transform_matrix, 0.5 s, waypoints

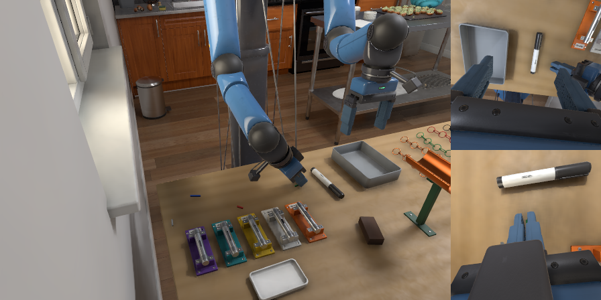R 498 -135 870, -2 58 -81, 100 3 0, 7. L 563 -16 1053, 5 -6 -100, -7 -100 5, 94. Camera 1049 -581 1442, -77 30 -56, 38 92 -3
right matrix: -0.029 0.999 -0.020 0.498 0.811 0.035 0.584 -0.135 0.585 0.001 -0.811 0.870; gripper: 0.007
left matrix: 0.996 -0.072 0.053 0.563 -0.069 -0.996 -0.057 -0.016 0.057 0.053 -0.997 1.053; gripper: 0.094

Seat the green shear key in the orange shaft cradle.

right matrix: 0.069 0.997 0.032 0.505 0.807 -0.074 0.586 -0.137 0.587 -0.015 -0.810 0.879; gripper: 0.000
left matrix: 0.996 -0.072 0.053 0.564 -0.069 -0.996 -0.057 -0.016 0.057 0.053 -0.997 1.053
